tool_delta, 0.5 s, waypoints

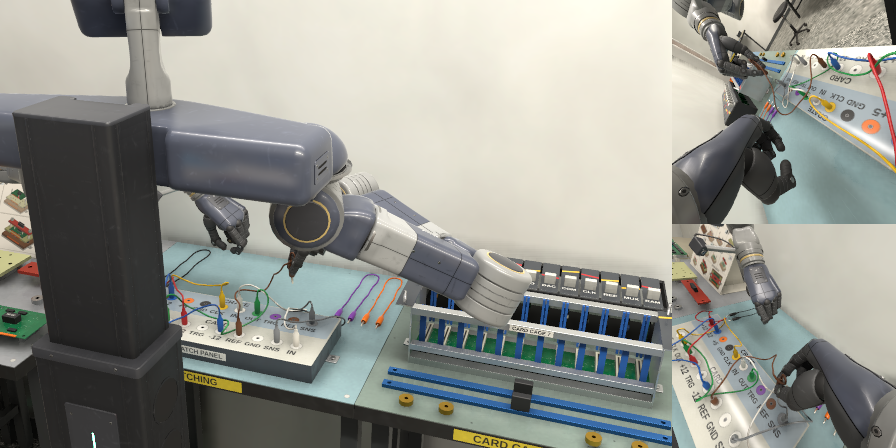R -76 630 1272, -38 92 -7, -17 1 99, 0, tips 14 37 124, 16 57 125, 7 45 63, -10 43 56, -22 42 51. L -220 677 1431, 14 98 17, -81 1 58, 6, tips 18 -32 106, 18 -62 108, 6 -43 74, -10 -40 66, -21 -39 60. Base. Camera 787, 0 39 92, 100 -1 0

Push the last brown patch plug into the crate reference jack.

R470495560500499500501t504528488i506471485r500500500l500500501 L487455538496523469499t500500500i500500500m500500500r500500500l500500500
